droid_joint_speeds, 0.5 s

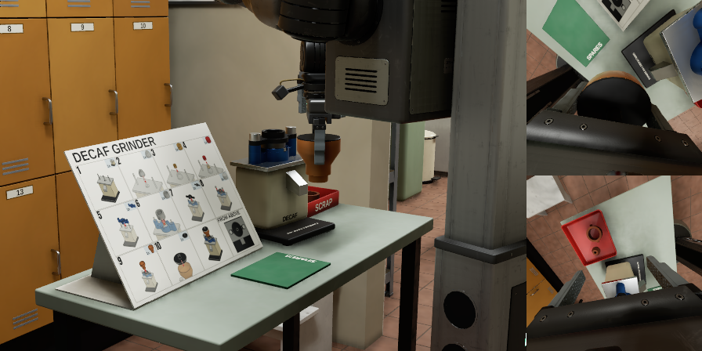R joints 114 24 -126 99 -61 18 63, 547 -221 267, 0 0 -100, -99 -17 0, 110. L joints 101 -7 -107 118 -69 1 -97, 344 -17 210, 0 -1 -100, 76 -65 0, 91. Torso joints 793. Base. Camera -814 1095 510, 75 -62 -21, -64 -77 0

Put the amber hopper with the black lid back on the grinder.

[-0.04, 0.18, 0.02, -0.05, -0.09, -0.04, -0.23, 0.00, 0.39, 0.09, 0.03, -0.44, 0.05, 0.54, -0.29, 0.22, 0.000, 0.000, 0.000, 0.000]
